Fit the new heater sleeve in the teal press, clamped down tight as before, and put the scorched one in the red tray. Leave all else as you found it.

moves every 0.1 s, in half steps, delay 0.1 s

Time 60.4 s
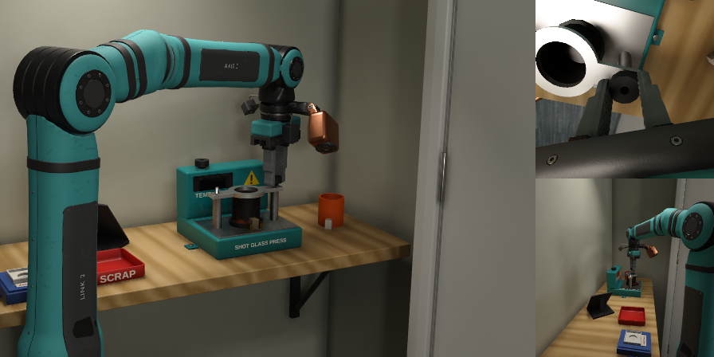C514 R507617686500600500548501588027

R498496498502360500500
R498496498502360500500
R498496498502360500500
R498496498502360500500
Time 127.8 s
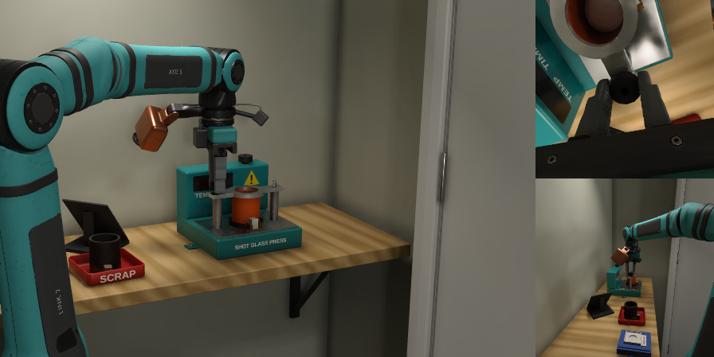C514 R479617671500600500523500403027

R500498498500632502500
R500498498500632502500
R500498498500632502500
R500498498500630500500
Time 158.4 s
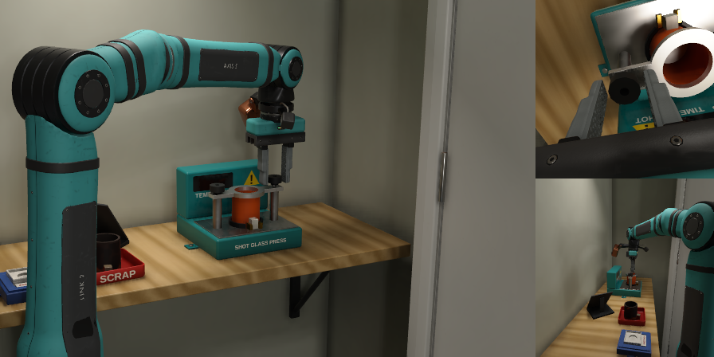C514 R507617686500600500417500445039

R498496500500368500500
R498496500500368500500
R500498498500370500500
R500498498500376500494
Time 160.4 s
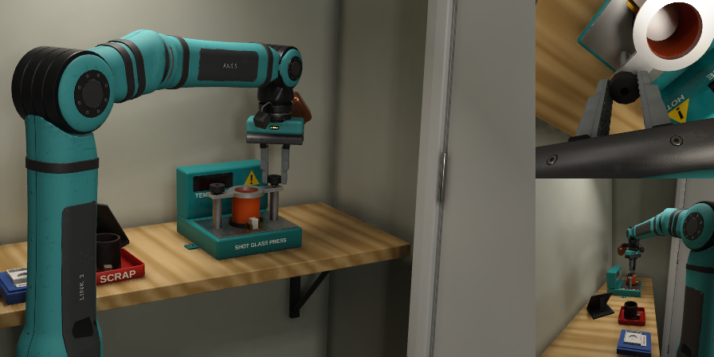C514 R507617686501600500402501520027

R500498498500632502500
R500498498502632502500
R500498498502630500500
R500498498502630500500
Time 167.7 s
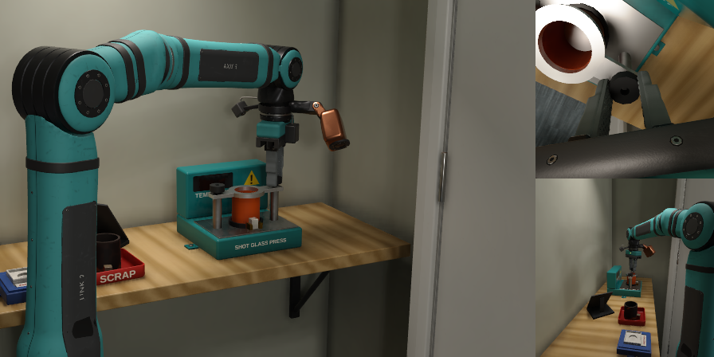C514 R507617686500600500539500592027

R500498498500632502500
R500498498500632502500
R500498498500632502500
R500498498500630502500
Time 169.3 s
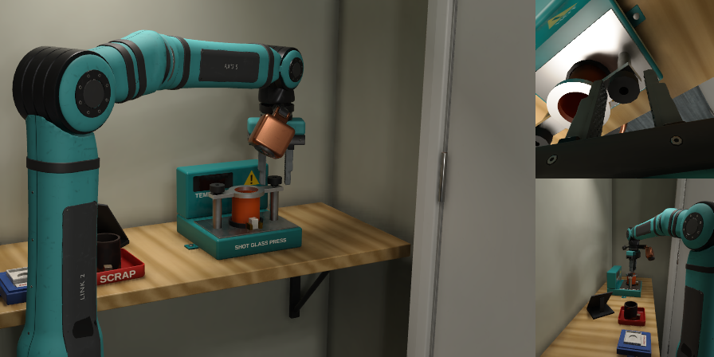C514 R508618686500600500598500520039

R498496498500368498500
R498498500500370498500
R498498500502370498500
R498498498502370500500
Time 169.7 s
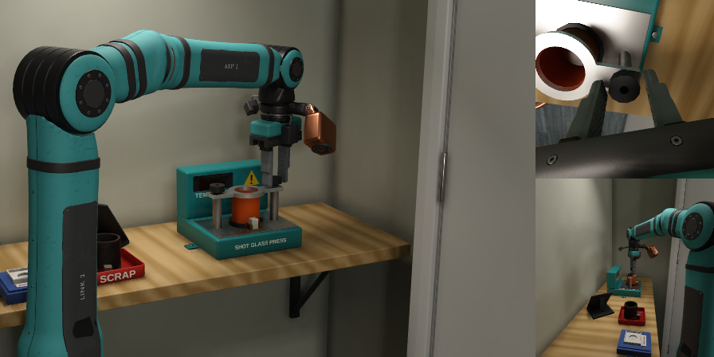C514 R507618686500600500555500583039

R498496498502368500500
R498498498500368500500
R498498498500368498500
R498498498502370498500
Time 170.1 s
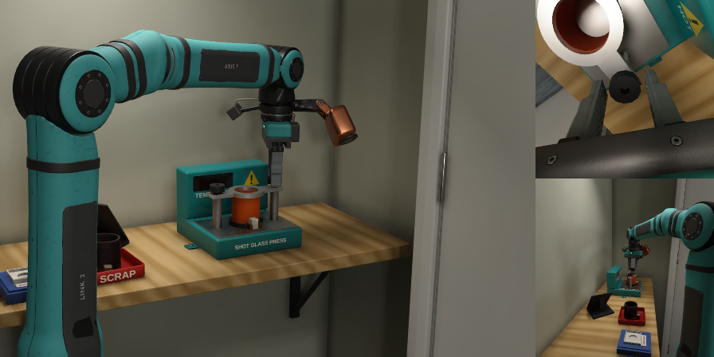C514 R507617686500600500480500598039

R498498498502370500500
R498496498502370500500
R500498498500368500500
R498498498502368500500
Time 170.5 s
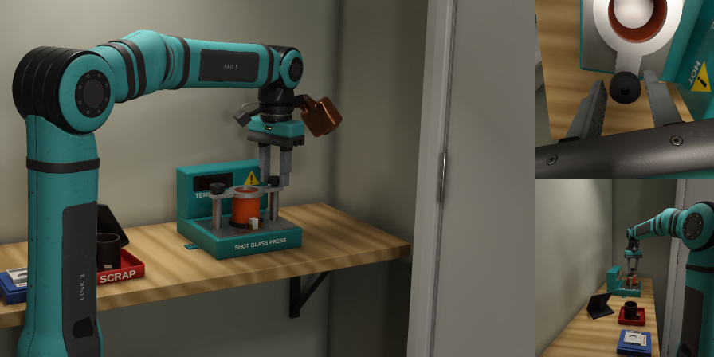C514 R507618686500600500417500556039

R498498498502368500500
R498498500502370500500
R500498500500370500500
R500498500500370500500
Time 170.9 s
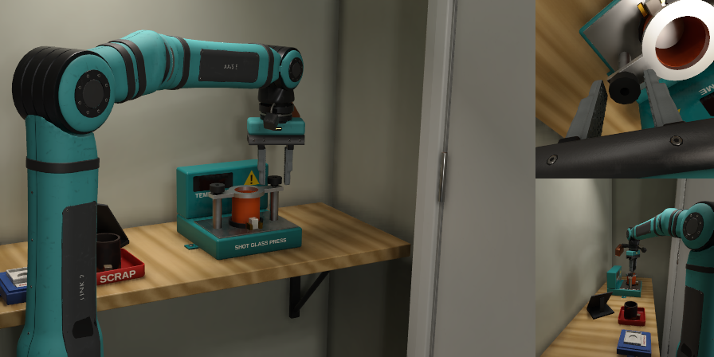C514 R507618686500600500402500480039

R498498498500368500500
R498496498500368500500
R498496498500368500500
R498498498500370500500
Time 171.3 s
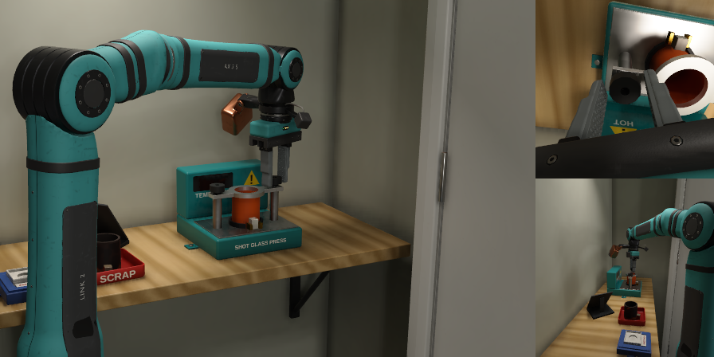C514 R507618686500600500445500417039

R498498498500370500500
R498498498500376500494
R500498498500412500500
R500498500500460500484
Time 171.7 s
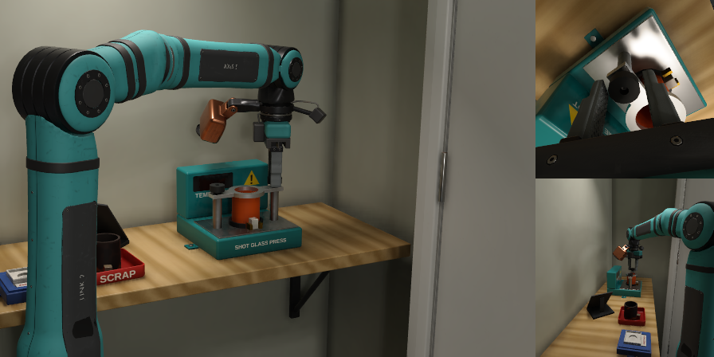C514 R507617686500600500518500402033

R498498500500528500500
R498498498500582500500
R498498498500616500500
R498498498500628500500
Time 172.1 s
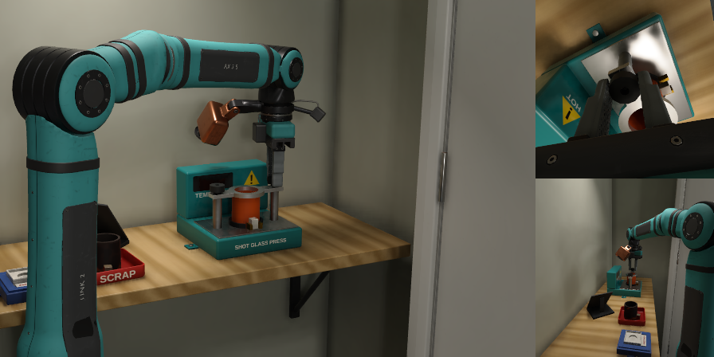C514 R507618686500600500518500402027

R498498498500632500500
R498498498500632502500
R498498498500632502500
R498498498500632502500
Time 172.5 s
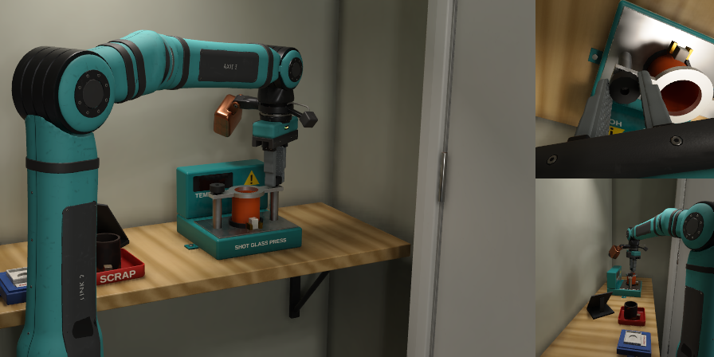C514 R507618686500600500444500417027

R498498498500632502500
R498498498500632502500
R498498498500632502500
R498498498500632502500
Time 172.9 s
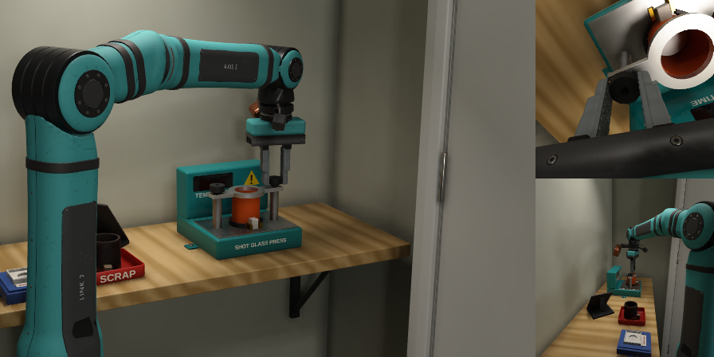C514 R507618686500600500402500481027

R498498498500630500500
R500498498500630500500
R500498498500632500500
R500498498500632502500
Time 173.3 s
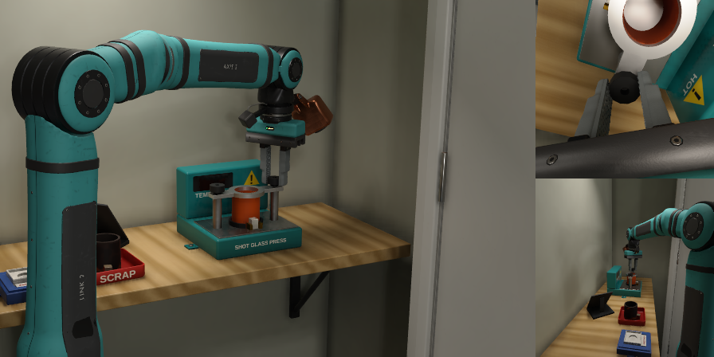C514 R507618686500600500417500555027

R500498498500632502500
R500498498500632502500
R500498498500632500500
R500498498500632500500
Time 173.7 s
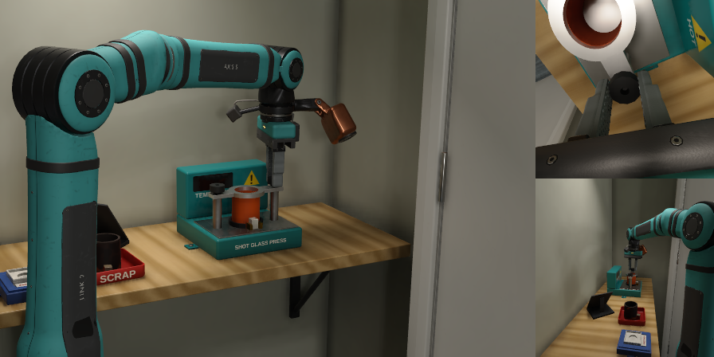C514 R507618686500600500481500598027

R500498498498630500500
R500498498498630500500
R500498498498632500500
R500498498498632502500
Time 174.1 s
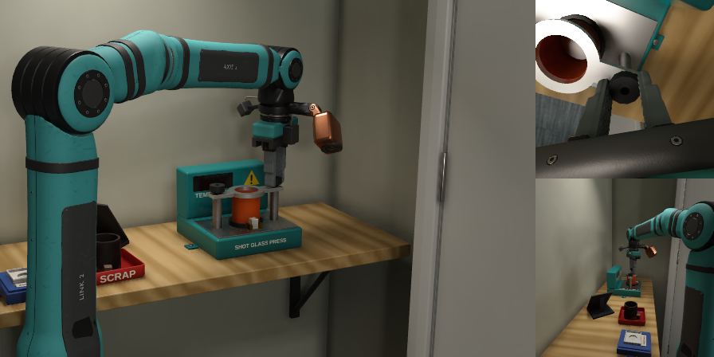C514 R507618686500600501556499583027

R500498498500632502500
R500498498500632502500
R500498498500632502500
R500498498500624502500
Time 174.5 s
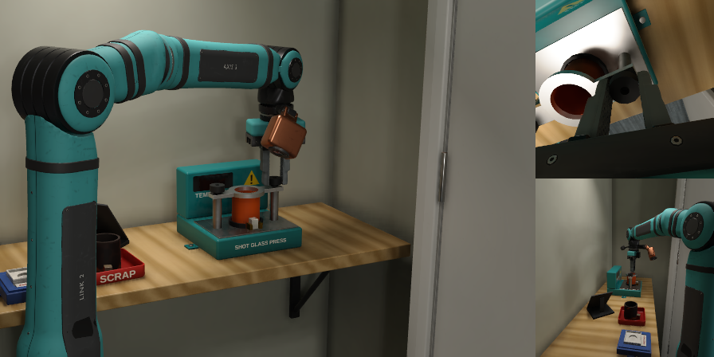C514 R507618686500600500598500519027

R498498498500588502500
hold
hold
hold
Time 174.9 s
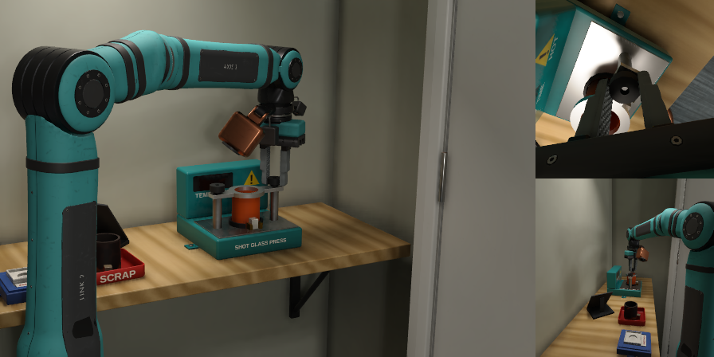C514 R507618686500600500593500463027

R500498498500500500500
hold
R500498498500478500512
R500498498500436500500
R498498498500396500500
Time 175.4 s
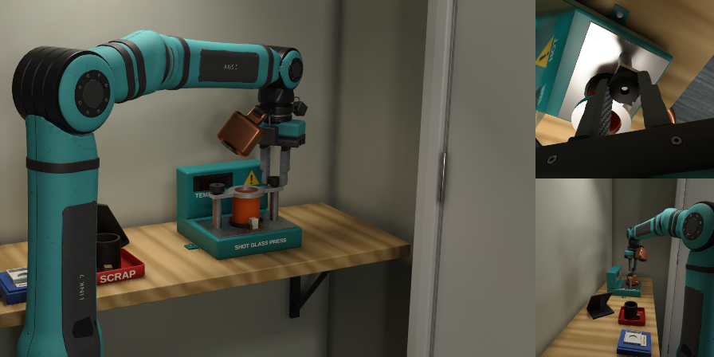C514 R507618686500600500593500464031

R498498498500376498500
R498498498500370498500
R498498498500368498500
R498498500500368500500
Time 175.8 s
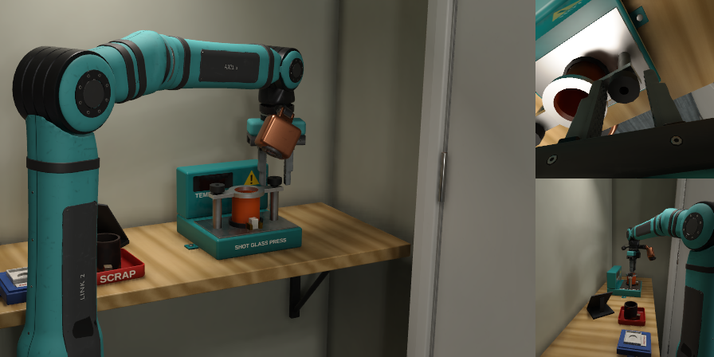C514 R507618686500600500596500529039

R498496500500368500500
R498496500502370498500
R498496498502370498500
R498498498502370498500
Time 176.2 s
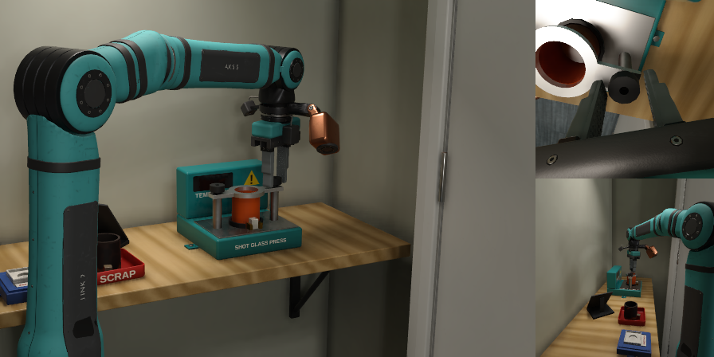C514 R507618686500600500547501588039

R498498498500368498500
R498498498500368500500
R498498498502368500500
R500498498502370500500
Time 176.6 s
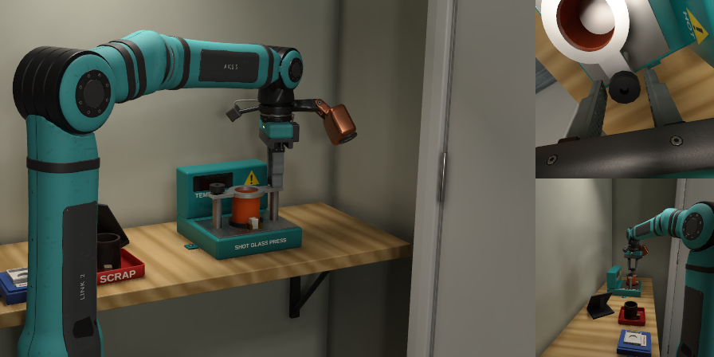C514 R507618686500600500471500596039

R500498498502370500500
R498498498502370498500
R498498498502368500500
R498498498500368500500
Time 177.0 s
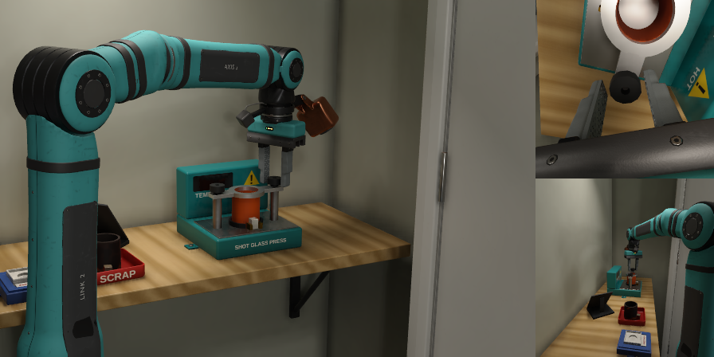C514 R507618686500600500412500548039

R498498498500368500500
R498498500500370500500
R498496498502370500500
R498496498502370500500
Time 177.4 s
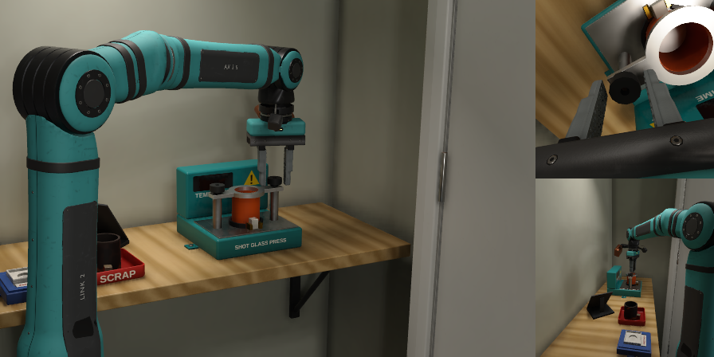C514 R507618686500600500404500471039

R500498498500368500500
R500498498500368500500
R500498500500368500500
R498498498500370500500
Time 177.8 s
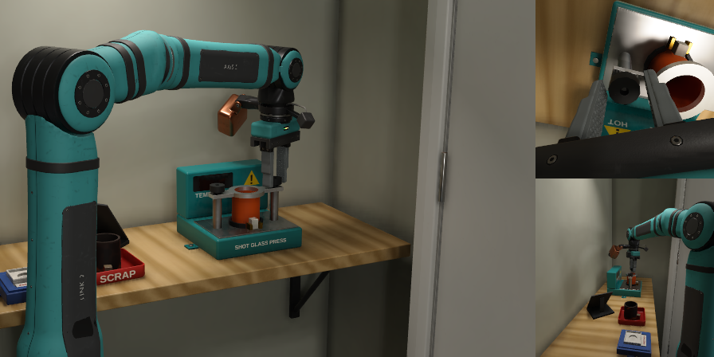C514 R507618686500600500453500412039

R498498498500370498500
R498498498500392498494
R498498500500432500500
R498498500500494500479
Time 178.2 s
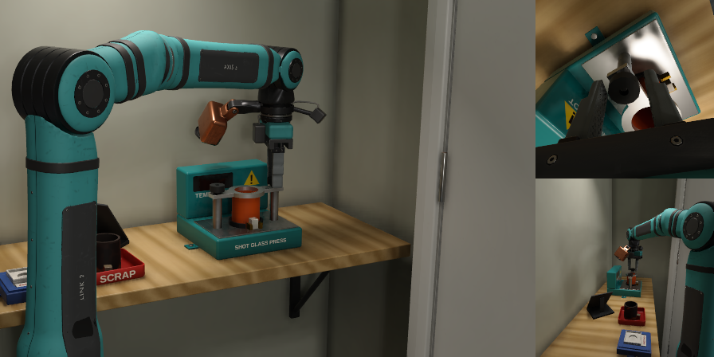C514 R507618686500600500526500403038

R498498500500560500500
R498498498500608500500
R498498498500632502500
R498498498500638502500
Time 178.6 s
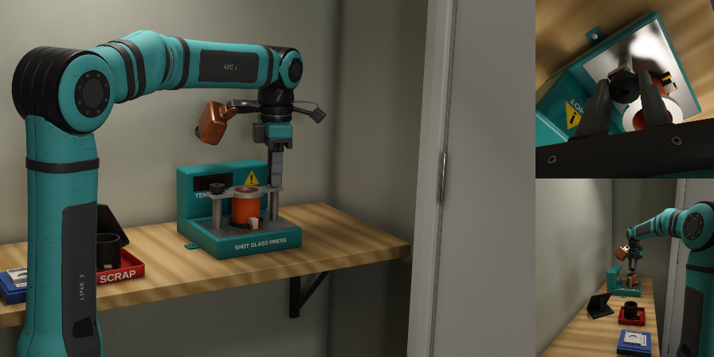C514 R507618686500600500508500400027

R498498498500640502500
R498498498500640500500
R498498498500640500500
R498498498500638500500
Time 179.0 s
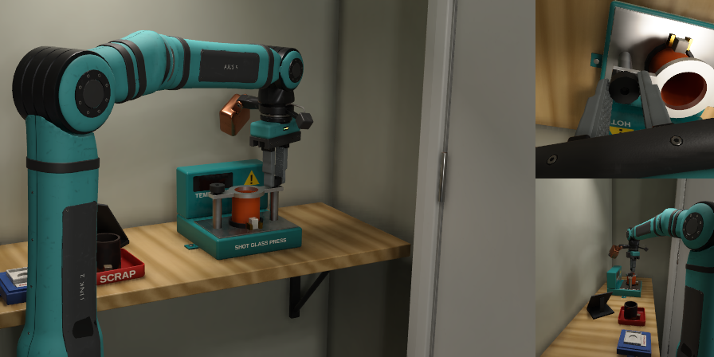C514 R507618686500600500432500427027

R498498498500638500500
R498498498500638500500
R498498498500638502500
R500498498500638500500
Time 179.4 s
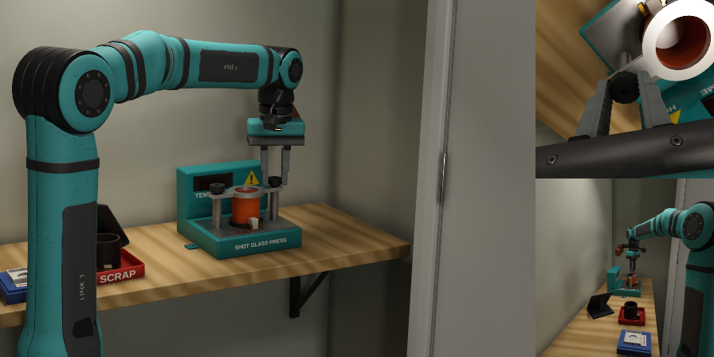C514 R507618686500600500400500500027

R500498498500638500500
R500498498500638500500
R500498498500640500500
R500498498500640500500
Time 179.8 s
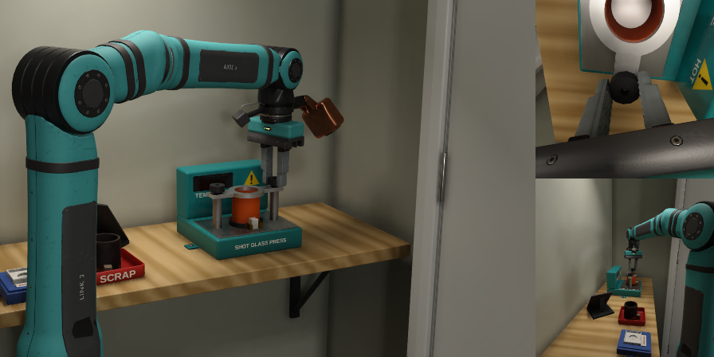C514 R507618686500600500432500574027

R500498498500640500500
R500498498500638502500
R500498498500638502500
R500498498500638502500
